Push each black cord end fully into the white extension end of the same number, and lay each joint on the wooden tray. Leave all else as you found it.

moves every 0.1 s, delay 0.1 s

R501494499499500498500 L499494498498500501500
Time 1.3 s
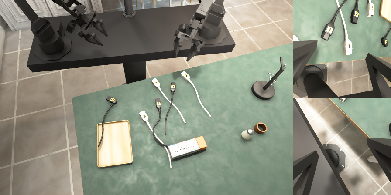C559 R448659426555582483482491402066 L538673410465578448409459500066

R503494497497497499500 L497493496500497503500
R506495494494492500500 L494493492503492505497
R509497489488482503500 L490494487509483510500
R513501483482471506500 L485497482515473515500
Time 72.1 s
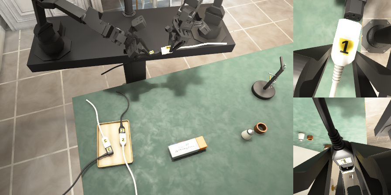C559 R503655400575566502482517597025 L523650401473594481497519598027

R508487501 L500490500
R508488501497501498500 L499490501498500502500
R506492500496500498500 L496488503498501503500
R504495497 L493487505
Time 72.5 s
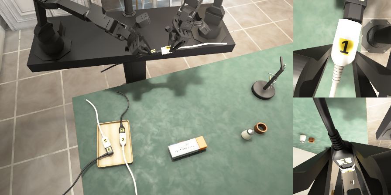C559 R505653400572570500482519596025 L523650401473594481497519598027

R502497493497501499500 L492486506497502504500
R502500491499502499500 L491485507
R502501491502504502500 L490485507
R503500494505506505500
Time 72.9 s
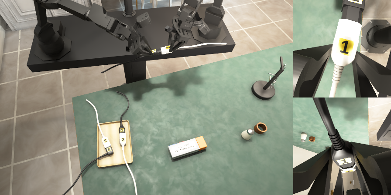C559 R505654399572569498482521596025 L522650401473594481497519598027

R504494500503509507500 L491487506498502504500
R506488506500510507500 L492489505498502503500
R505487506498507505500
R505488505498504502500
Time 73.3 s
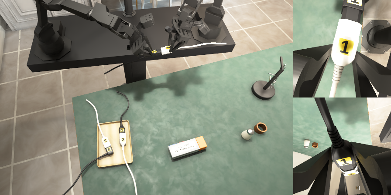C559 R506654399567575496488517598025 L522650401473594481497519598027

R505489505 L493489505
hold
hold
hold
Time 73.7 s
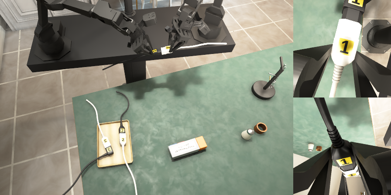C559 R506653400563577492491517598025 L522650401473594481497519598027

hold
R507490509 L488499506500501502500
R509490514500499497500 L483507507501501501500
R511489518501498497500 L478511510502501501500
R513488521501497496500 L475512511503502501500
R514484523 L475509512
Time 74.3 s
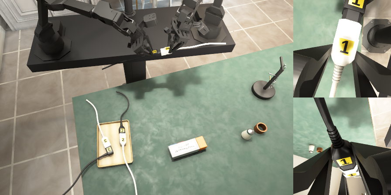C559 R506655400562578492492517598025 L522652401474595481496519598027

R513482521500497494500 L478505511
R508487511500499496500 L489500505500501502500
R503493504500500497500 L497497502499500501500
R502495502500500498500 L498496501
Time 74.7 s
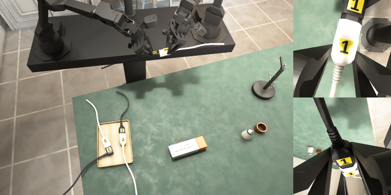C559 R506656400561579493491516598025 L521653402475595482496518598027

L499496501
hold
L498495501499500501500
hold
R501494502500500498510
hold
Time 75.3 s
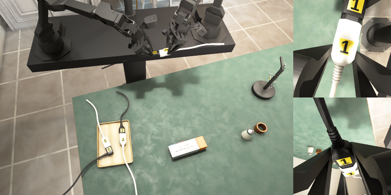C559 R506656400561579493491516598030 L521653402476595482496518598027

R501491501
R499479502498499493500
R498468503497498488500
R498464503497496481500
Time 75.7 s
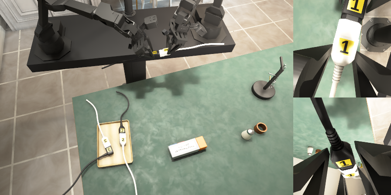C559 R506658401562578493491516598035 L521653402476595482496518598027

R498456502498496475500
R498458501498496476500
R498464499499498480500
R497468499499500485500
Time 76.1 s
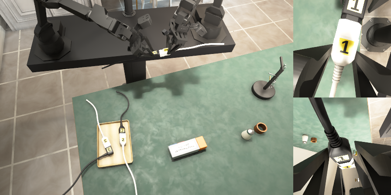C559 R507656401575566497488518598035 L521653402476595482496518598027

R497469500499501489465
hold
hold
hold
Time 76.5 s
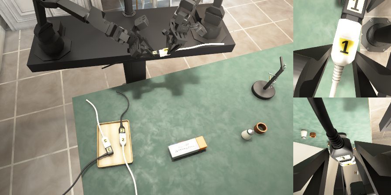C559 R507656401579561498489517598035 L521653402476595482496518598027

hold
L499495500
hold
hold
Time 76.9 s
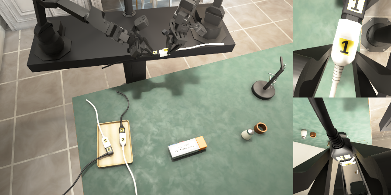C559 R507656401579561498489517598025 L521653402476595482496518598027

hold
hold
hold
hold
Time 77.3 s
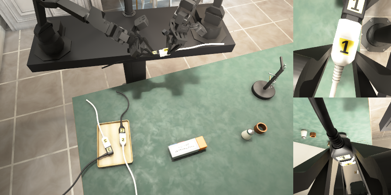C559 R507656401579561498489518598025 L521653402476595482496518598027

R501470505498499494500 L493494502499501502500
R505471511 L488493505499502503500
R508471515498498494500 L483498508500502503500
R511469520499497493500 L477503511501503503500
R512467523 L474505513
R514466526 L472505514502504503500
R514465526499496492500 L472504514
R515464526
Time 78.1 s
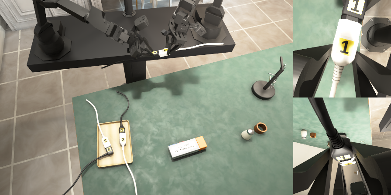C559 R507656401579562498489518598025 L520654402476595482496518598027

hold
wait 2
R518459530499496490500 L470503515502505504500
R521455534499495489500 L467503517503505505500
R521454535 L466503518
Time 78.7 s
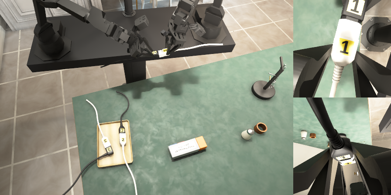C559 R507656402578562498489518598025 L520654402477596482496517598027

hold
R520456535 L467502518502506505500
R518459532 L470500516
R512467522499497492500 L479497511501504504500
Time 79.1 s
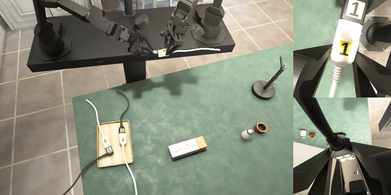C559 R507655402579562498489518598025 L519655402477596483496517598027

R507476513499498494500 L488495507500502503500
R506478511499499495500 L490495505
hold
R505478511
hold
R504479509 L492494504499501502500
R500483502499500497500 L499491501498500502500
R496486496499501498500 L505488497497499501500
R497484498 L503488498
R499481501498500497500 L499489500498499502500
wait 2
L499489500498500502519
L499487500
L500480500497500503500
R499480501 L501472501496499504500
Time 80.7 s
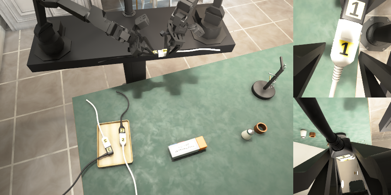C559 R507655402579562498489518598025 L519655402477596483496517599046

R497477500498501496500 L504463501495499504500
R495474497499503496500 L510455501494498503500
R488474488500509498500 L520449492491494504500
R481475475502517500500 L531451481488490504500
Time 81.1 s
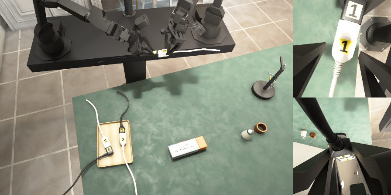C559 R507656402578562497489518598025 L520652403477596482496517598046

R470480458503526503500 L541464468486485504500
R462487444504533505500 L546478460484482503500
R456505434504538507500 L542489461485483503500
R453520429504540508500 L534495470488487502500
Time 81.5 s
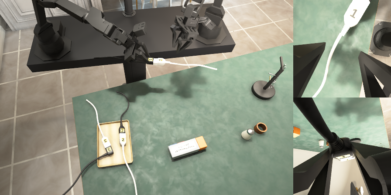C559 R501659392571569485511511599025 L530645395479593471483526595046

R452524429502541506500 L522492482491492502500
R453527430501540504500
R454528432499538501500
R455527433497537498500
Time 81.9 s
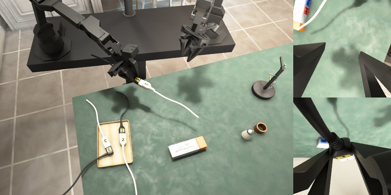C559 R486667371553575461553507585025 L538648386483591462473533590046

R455527435495535496500 L503484501
R454527437494533494500
R456528439493530493500
R459529440492526492500
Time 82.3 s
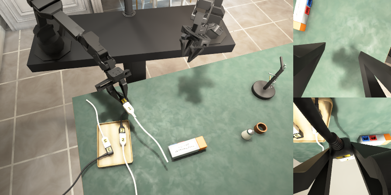C559 R472677351535573441583506556025 L538648386483591461472533590046

R468528448492520493500
R478525459493514494500
R488519474495508496500
R497511484
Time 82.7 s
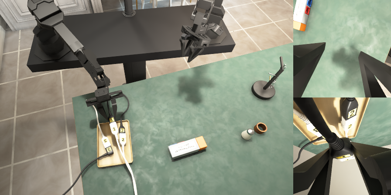C559 R461688335523567429595502532025 L538648386483591461472533590046

hold
R503495494
hold
R503489495
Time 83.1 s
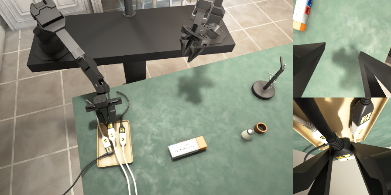C559 R459694333521566428596502529025 L538648386483591461472533590046

hold
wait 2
R503494496
R504500497
R504508497498500499500
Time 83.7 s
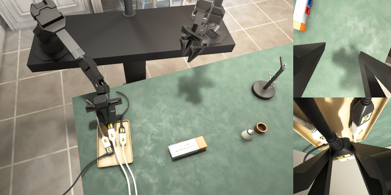C559 R459694332521566428596501529025 L538648386483591461472533590046

R504514497498500500500
R504517498498500501500
R505517499
R506512499498500500500
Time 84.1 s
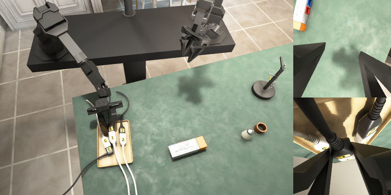C559 R459701332519566427596502528025 L538648386483591461472533590046

R506507499
R506502499
R506498498
hold
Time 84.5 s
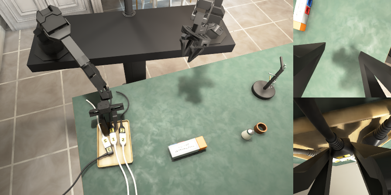C559 R459706332518566427596503527025 L538648386483591461472533590046

R506494498498499499510
hold
hold
hold
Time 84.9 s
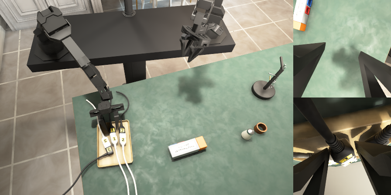C559 R460707333518566427596504528035 L538648386483591461472533590046

hold
hold
R504474499497500497500
R503459501496500496500
R500447506
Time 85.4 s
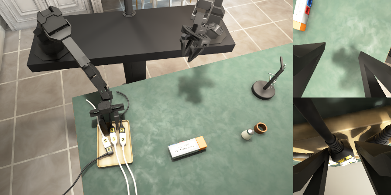C559 R460707333518566427596504528035 L538648386483591461472533590046

R498433511497502494500
R494423519500507490500
R488420529505514486500
R480421542511521481500
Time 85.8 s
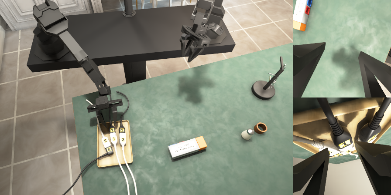C559 R458699336518567428597502525035 L538648386483591461472533590046

R474423552517526477500
R469427558522528474500
R467430561526528472500
R468434563528525471500
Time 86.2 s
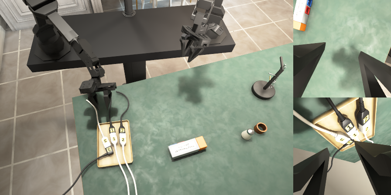C559 R450683350513576437598482498035 L538648386483591461472533590046

R470439561528522472500
R476448553523517476500
R483457541517512481500
R490468527510506487500
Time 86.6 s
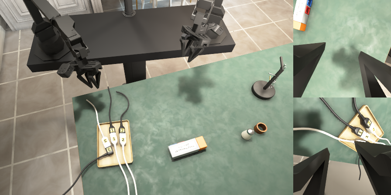C559 R441670369521589459586463465035 L538648386483591461472533590046

R494476514504503492500
hold
hold
hold
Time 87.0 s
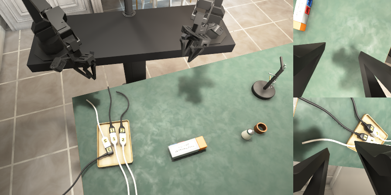C559 R439666375527591467581460456035 L538648386483591461472533590046

hold
hold
hold
hold
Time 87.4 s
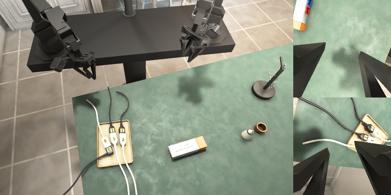C559 R439666375527591467580460456035 L538648386483591461472533590046

hold
hold
hold
hold
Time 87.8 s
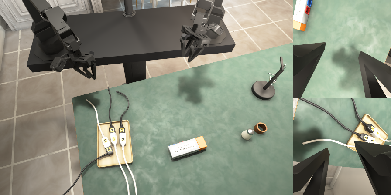C559 R439666375527591467580460456035 L538648386483591461472533590046

done
